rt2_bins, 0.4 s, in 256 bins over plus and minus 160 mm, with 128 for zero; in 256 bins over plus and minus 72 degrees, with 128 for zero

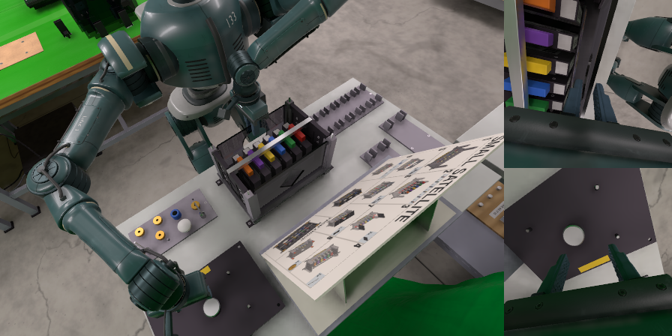R 552 -382 105, 0 0 -100, -27 -96 0, 62. L 270 -8 153, 0 0 -100, -100 1 0, 19. Base. Camera 731 -255 763, -49 23 -84, 57 81 -11

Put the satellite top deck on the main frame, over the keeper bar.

0 144 139 102 128 128 128 110 129 134 165 128 128 132 193 128 128 128
